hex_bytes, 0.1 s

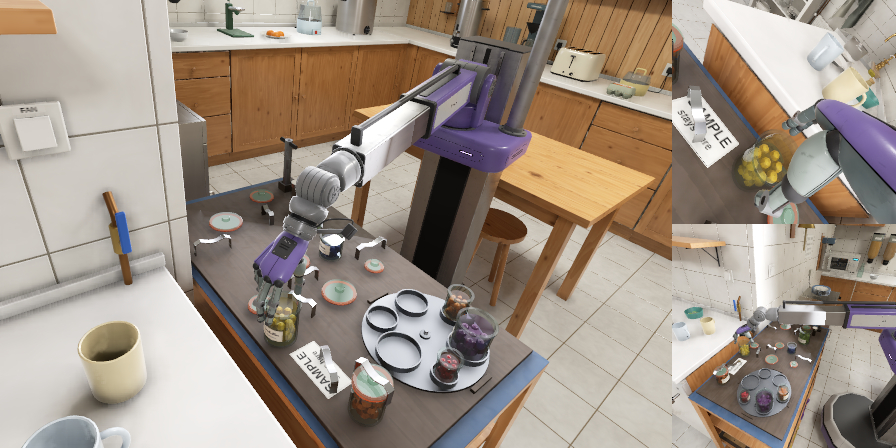R -39 570 593, 0 100 0, -53 0 -85, 85, tips 15 -3 123, 23 97 121, 7 98 123, -8 31 78, -18 32 70. Base. Camera 674, 6 54 84, 99 -11 0

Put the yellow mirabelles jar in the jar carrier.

8047F884080080080025980187D8038007C68128007B68008007EF7ED800800800800800800
